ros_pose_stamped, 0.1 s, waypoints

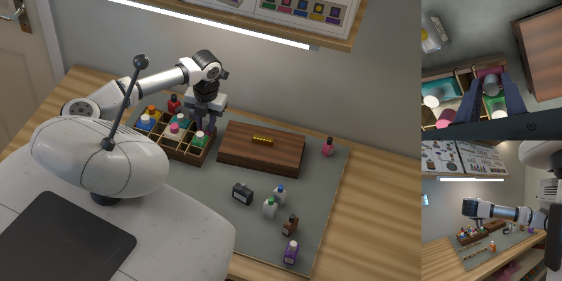R 760 169 78, 0 0 -100, 15 -99 0, 28. Base. Camera -230 -414 1303, 58 33 -75, 51 -86 1
pose: {position: {x: 0.7600, y: 0.1689, z: 0.0776}, orientation: {x: 0.997, y: 0.078, z: 0.000, w: 0.002}}
gripper: {position: 0.0279}
base: {forward: 0.0000, left: 0.0000, turn_left: 0.000}

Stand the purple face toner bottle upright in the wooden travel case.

pose: {position: {x: 0.7575, y: 0.1650, z: 0.0994}, orientation: {x: 0.997, y: 0.075, z: 0.000, w: 0.001}}
base: {forward: -0.0001, left: 0.0000, turn_left: 0.000}
